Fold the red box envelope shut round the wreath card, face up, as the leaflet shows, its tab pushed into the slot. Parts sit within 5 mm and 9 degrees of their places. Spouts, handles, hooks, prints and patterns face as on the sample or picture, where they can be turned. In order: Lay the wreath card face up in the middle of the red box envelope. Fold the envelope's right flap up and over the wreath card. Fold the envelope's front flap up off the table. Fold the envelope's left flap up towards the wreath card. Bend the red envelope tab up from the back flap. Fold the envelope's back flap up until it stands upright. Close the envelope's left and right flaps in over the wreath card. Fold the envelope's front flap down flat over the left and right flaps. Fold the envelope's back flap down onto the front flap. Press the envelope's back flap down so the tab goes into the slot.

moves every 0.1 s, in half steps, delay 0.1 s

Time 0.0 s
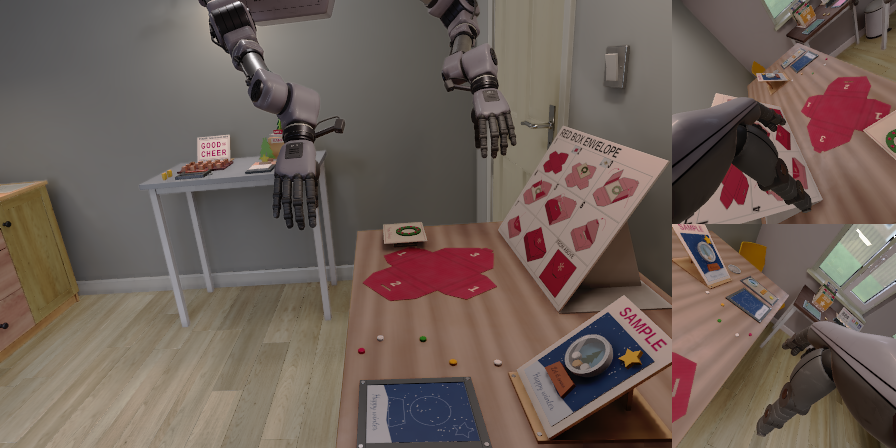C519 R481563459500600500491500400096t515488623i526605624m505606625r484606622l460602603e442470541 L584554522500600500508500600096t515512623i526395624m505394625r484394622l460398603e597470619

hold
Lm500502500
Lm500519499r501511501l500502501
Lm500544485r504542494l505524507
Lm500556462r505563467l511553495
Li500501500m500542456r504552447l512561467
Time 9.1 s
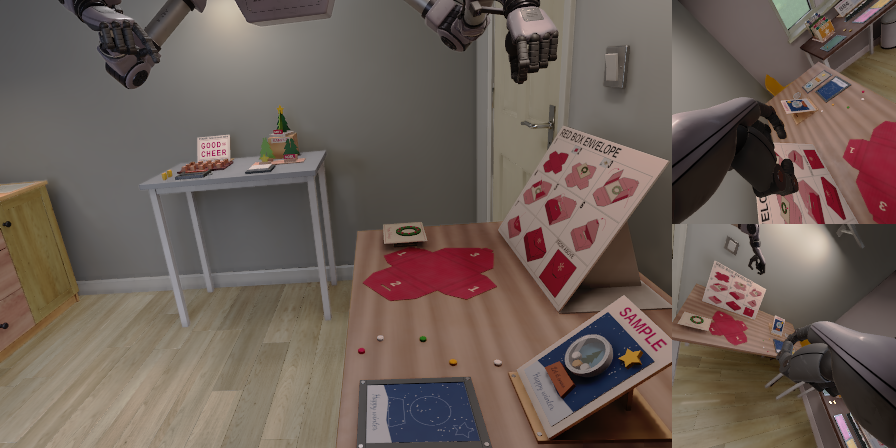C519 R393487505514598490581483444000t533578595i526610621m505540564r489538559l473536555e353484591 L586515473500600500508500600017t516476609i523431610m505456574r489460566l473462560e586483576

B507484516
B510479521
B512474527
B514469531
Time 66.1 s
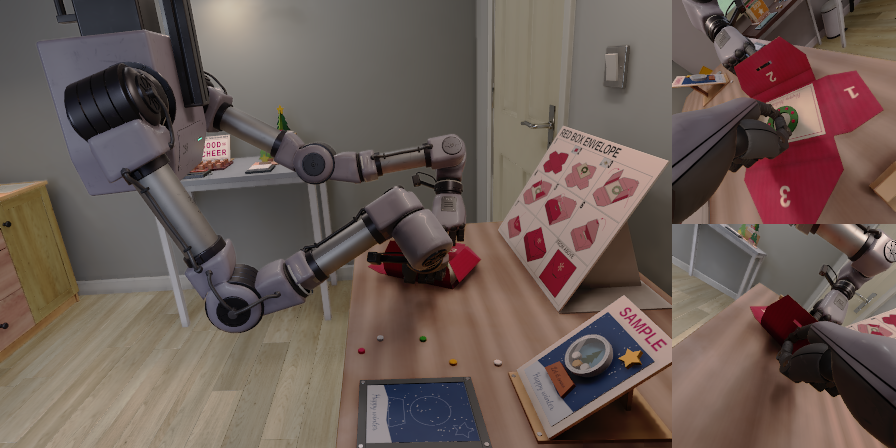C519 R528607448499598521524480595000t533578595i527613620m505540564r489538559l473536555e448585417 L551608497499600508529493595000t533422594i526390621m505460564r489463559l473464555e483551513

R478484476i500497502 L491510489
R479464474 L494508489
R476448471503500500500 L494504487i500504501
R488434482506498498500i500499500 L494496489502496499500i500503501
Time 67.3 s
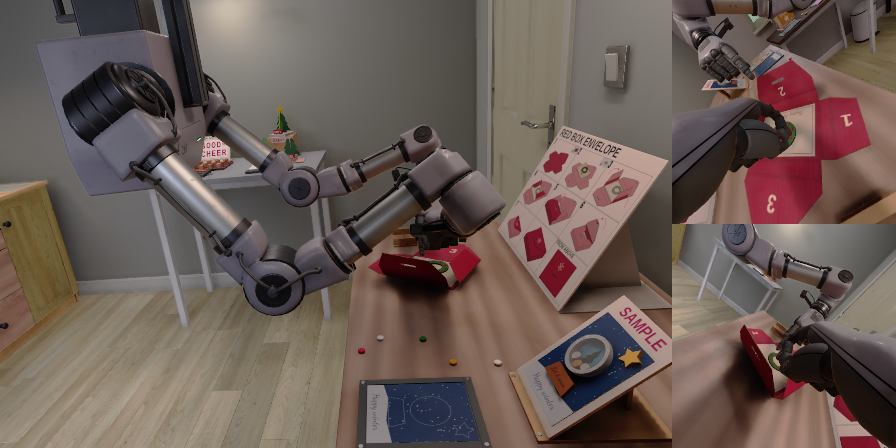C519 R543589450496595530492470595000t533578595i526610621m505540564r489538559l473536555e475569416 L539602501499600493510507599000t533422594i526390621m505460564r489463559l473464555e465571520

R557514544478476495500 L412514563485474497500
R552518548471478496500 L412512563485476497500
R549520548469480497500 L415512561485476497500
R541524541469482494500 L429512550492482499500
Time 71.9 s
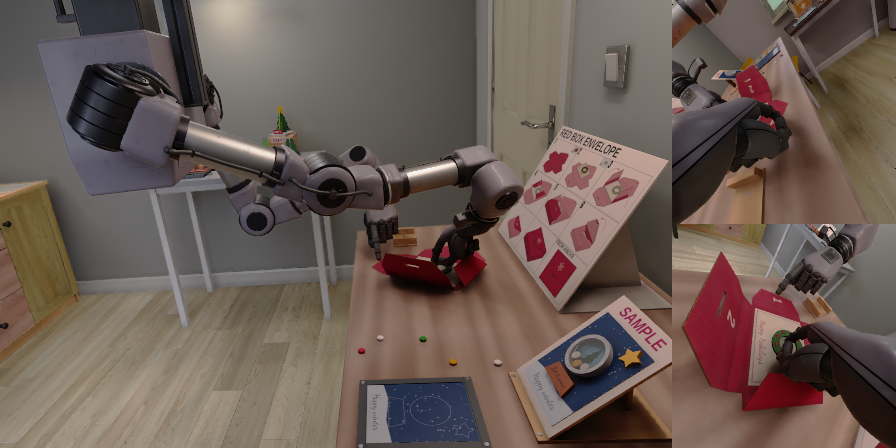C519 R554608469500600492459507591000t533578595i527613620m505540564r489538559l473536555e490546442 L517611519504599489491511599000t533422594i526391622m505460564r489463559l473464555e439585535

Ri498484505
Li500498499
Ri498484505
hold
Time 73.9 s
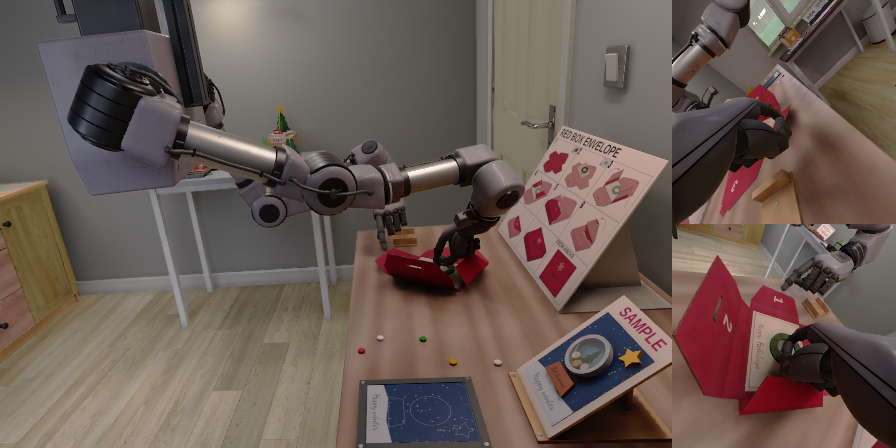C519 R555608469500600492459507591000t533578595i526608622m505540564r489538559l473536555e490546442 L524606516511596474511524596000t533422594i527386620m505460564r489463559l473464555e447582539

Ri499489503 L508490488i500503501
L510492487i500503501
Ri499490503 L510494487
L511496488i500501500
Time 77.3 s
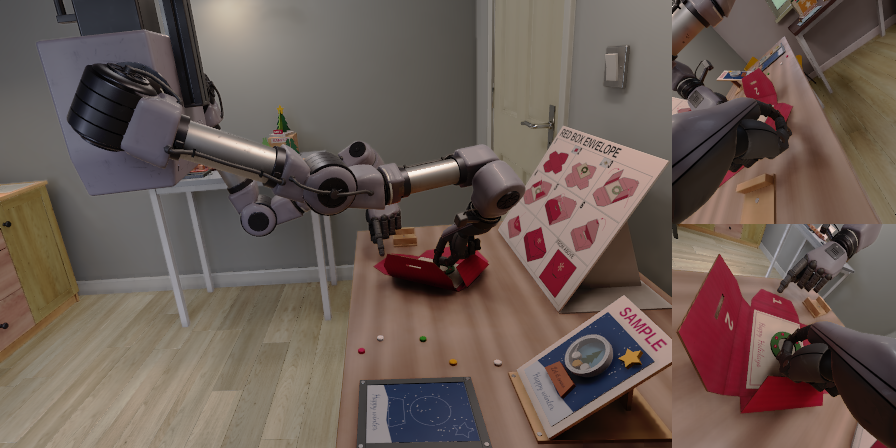C519 R555608469500600492459507591000t533578595i526610622m505541564r489538559l473536555e490546442 L517609518505599489490511599000t533422594i526390621m505460564r489463559l473464555e439585534

L497516500
L501510494
Ri499490503 L502504493
Ri499489503 L504504492
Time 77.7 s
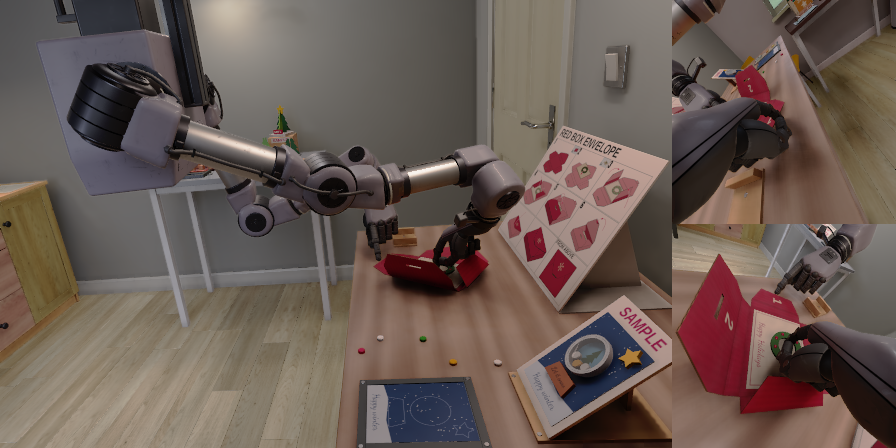C519 R555608469500600492459507591000t533578595i526610621m505541564r489538559l473536555e490546442 L516612518505599490490511599000t533422594i527389621m505460564r489463559l473464555e438586535

L505502493
Ri499489504 L505502493i500501501
Ri499489504 L505502493
hold
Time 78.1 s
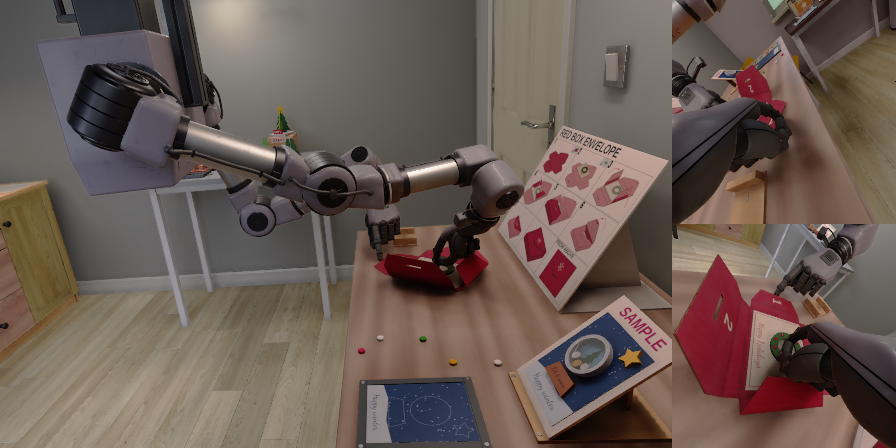C519 R554608469500600492459507591000t533578595i526608621m505541564r489538559l473536555e490546442 L517612517504599489491511599000t533422594i526391621m505460564r489463559l473464555e440585533

Ri499491503 L502500496
Ri499492503 L502498496502498499500i500498499
L506496498496504495500
Ri499493503 L509496498491510492500i500497499
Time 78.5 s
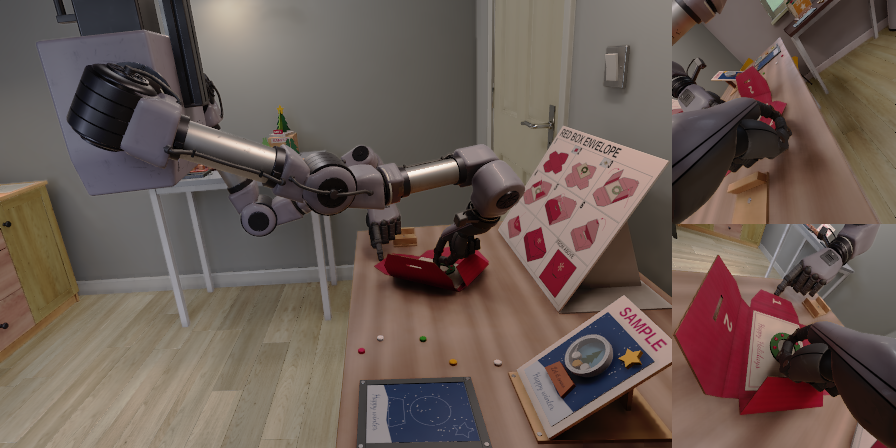C519 R555608469500600492459507591000t533578595i526608622m505541564r489538559l473536555e490546442 L518611517504599489493511599000t533422594i526393622m505460564r489463559l473464555e441585534

Rm500499500 L513496500486516489500i501495498
Ri499493502 L516496497484518487500
Ri499493502 L515494496487514490500
Ri499494502 L512490493489510493500i500497499
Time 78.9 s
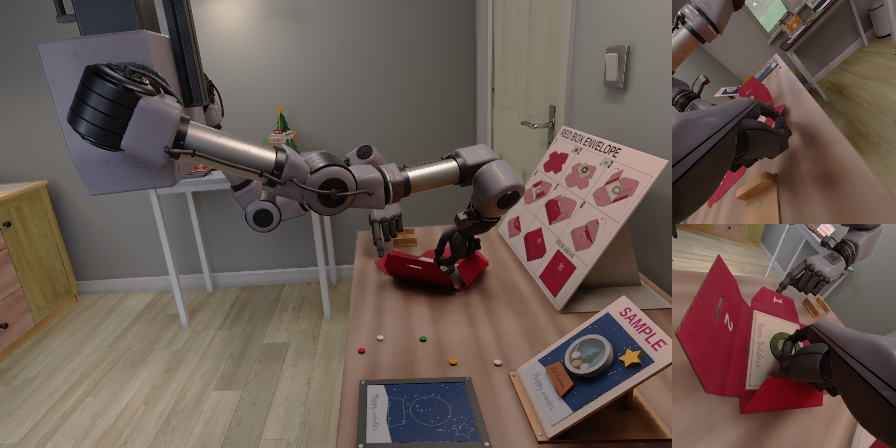C519 R555608469500600492459507591000t533578595i526609622m505540564r489538559l473536555e490546442 L520610517509597480506520598000t533422594i526391622m505460564r489463559l473464555e443584538

L508488491i500498499
Rm500500501 L505488493
L504488492
Ri499493502m500501501 L507488492
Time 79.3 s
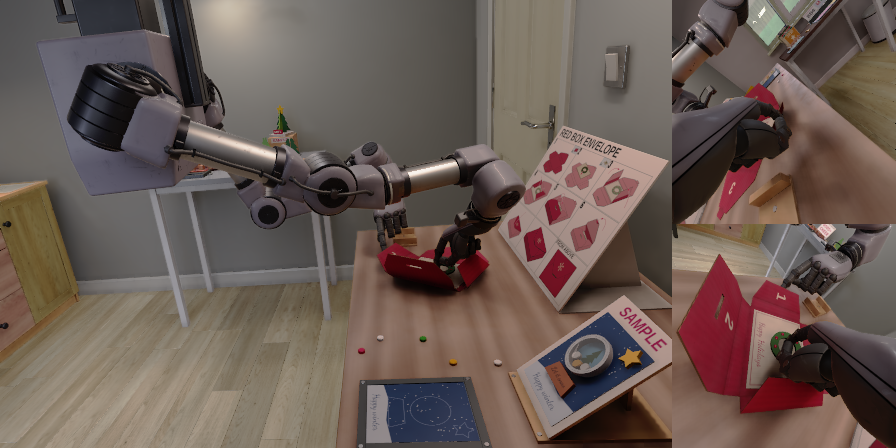C519 R555608468500600492459507591000t533578595i526610622m505540564r489538559l473536555e490546442 L523608515511596475511524596000t533422594i527388621m505460564r489463559l473464555e446582539

L508490491
L508492491i500501501
L508494488
L508494488
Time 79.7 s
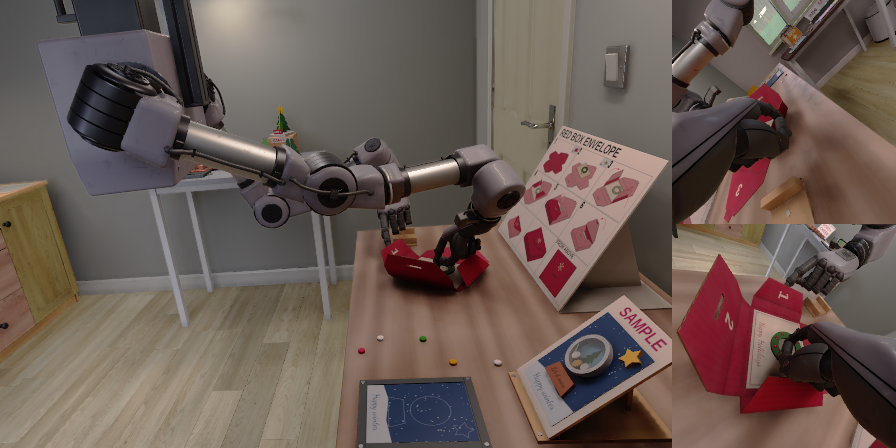C519 R555608468500600492459508591000t533578595i526610621m505541564r489538559l473536555e490546442 L526605513511596475511524596000t533422594i527388621m505460564r489463559l473464555e450581536

L510496487i500501500
Rm500500499 L511500488
L511502488
Rm500499499 L511504488500498500500
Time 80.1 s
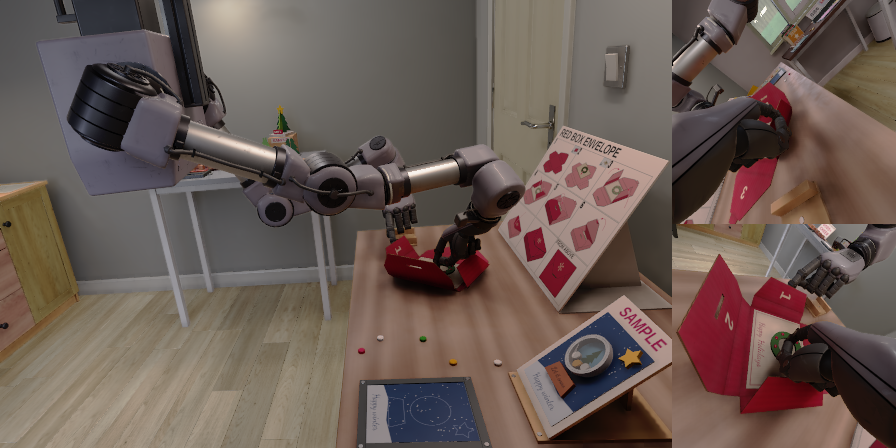C519 R555608468500600492459508591000t533578595i526610621m505541564r489538559l473536555e490546442 L530604510511596475511524596000t533422594i526390621m505460564r489463559l473464555e453580533

L504508489501490504500
L498510491502482509500
Rm500500501 L492514493503478510500
L491518492502476512500
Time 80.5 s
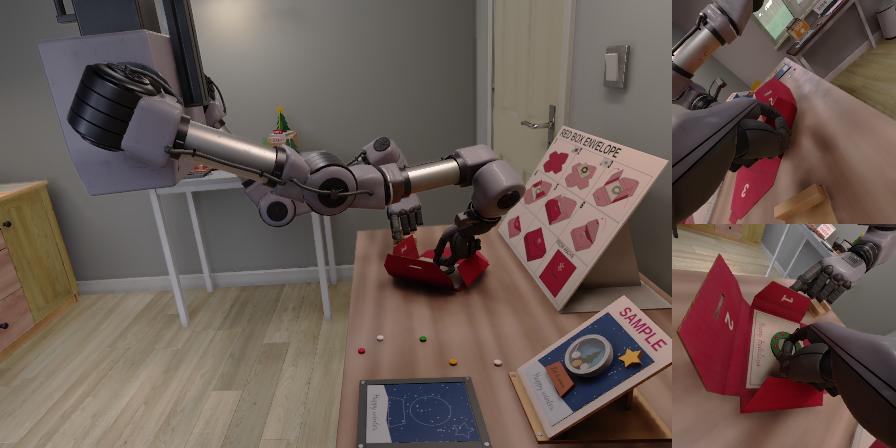C519 R555608468500600492459507591000t533578595i526610621m505540563r489538559l473536555e490546442 L531605508510597476502524597000t533422594i526390621m505460564r489463559l473464555e452580530

L489518493502476512500i500500501
L488516494500478510500
Ri499492503 L489514496502480509500
L490512498501484507500i500499499
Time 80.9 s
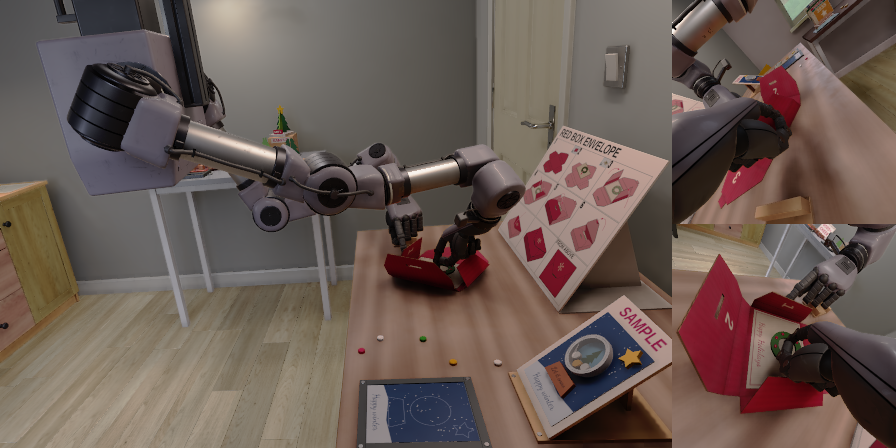C519 R555608468500600492459507591000t533578595i526610621m505540564r489538559l473536555e490546442 L530608507506597478486523596000t533422594i527389622m505460564r489463559l473464555e449582529

L493510498i500500499
Li500499499
L494504499501500502500i500502501
Ri499492502 Li500503501
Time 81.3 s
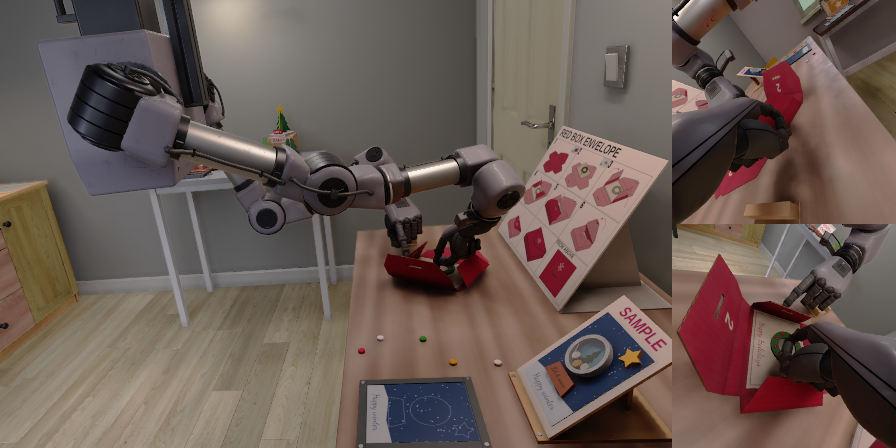C519 R555608468500600492459507591000t533578595i526610621m505540564r489538559l473536555e490546442 L530609506505597478478522595000t533422594i527388621m505460564r489463559l473464555e447583528

hold
hold
Li500503501
Ri499491503 L491502502501498502500i500504501
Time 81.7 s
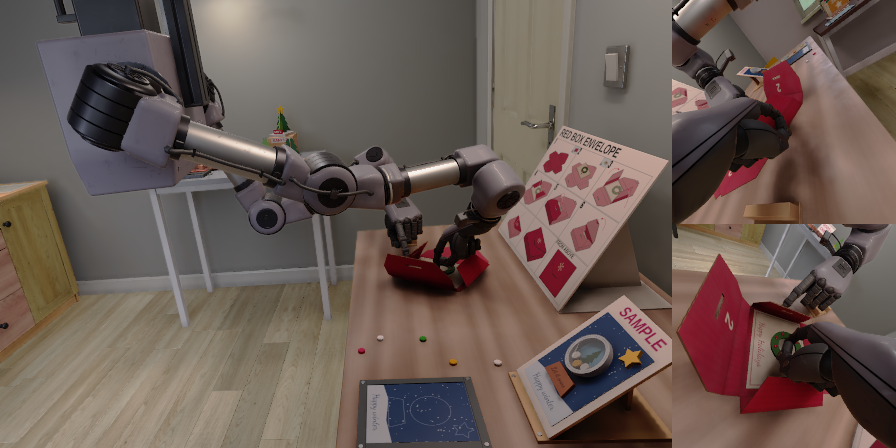C519 R555608469500600492459507591000t533578595i526610621m505540564r489538559l473536555e490546442 L529609506504597478478522595000t533422594i527388621m505460564r489463559l473464555e447583527

Rm500500499 L484498505501492504500
L473494511501486507500i500504502
L461486519499482508500i500504502
Ri499490504 L455478527499484508500
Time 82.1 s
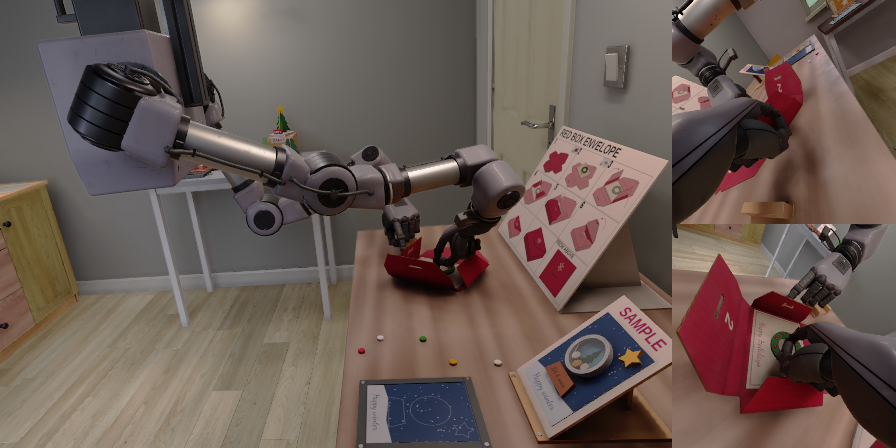C519 R555608469500600492459507591000t533578595i526610621m505540563r489538559l473536555e490546442 L527608507503598478472522594000t533422594i526391621m505460564r489463559l473464555e444584528

Rm500500501 L456464528499490506500i500499499
L463454525i500497499
Ri499491503 L476458515
L486468509
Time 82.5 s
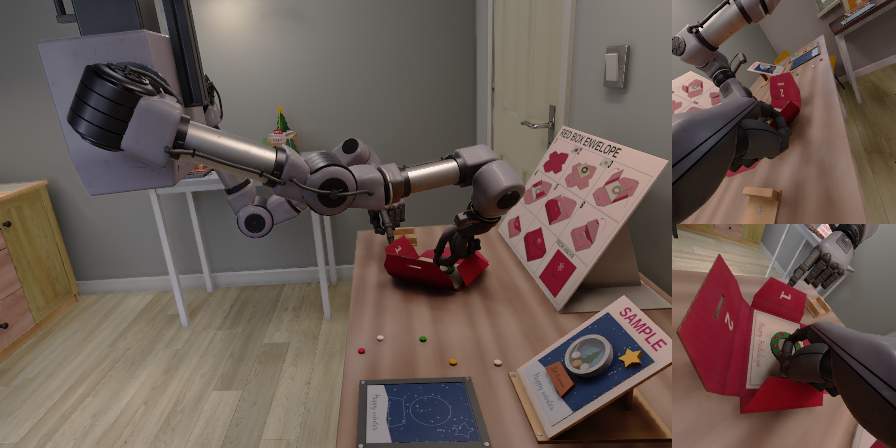C519 R555608469500600492459507591000t533578595i526610622m505540564r489538559l473536555e490546442 L519599513502598478464521591000t533422594i526391622m505460564r489463559l473464555e437586536

L493484501
L496494501
hold
hold
